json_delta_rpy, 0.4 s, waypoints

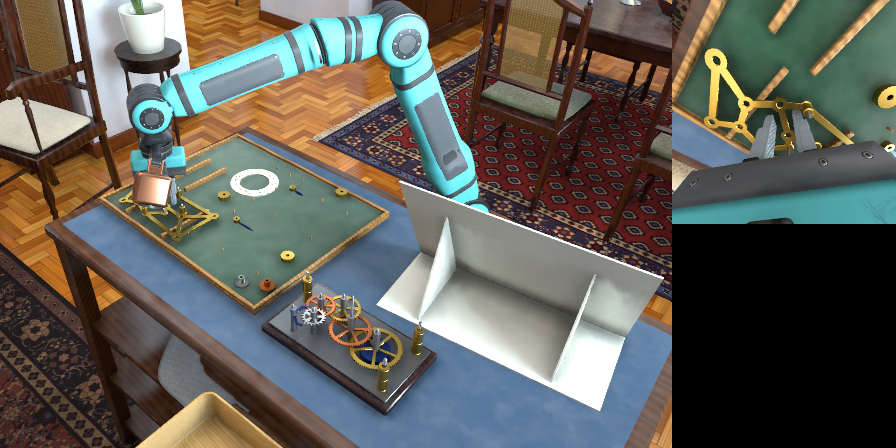R 711 -463 31, 0 0 -100, -75 66 0, 24. Base. Camera 1415 454 820, -66 -43 -61, -56 83 3

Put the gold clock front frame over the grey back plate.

{"arm": {"position": {"x": 0.1, "y": -0.4, "z": 1.0}, "grip": 0.00}, "base": {"forward": 0.0, "left": 0.2, "turn_left": 0.0}}
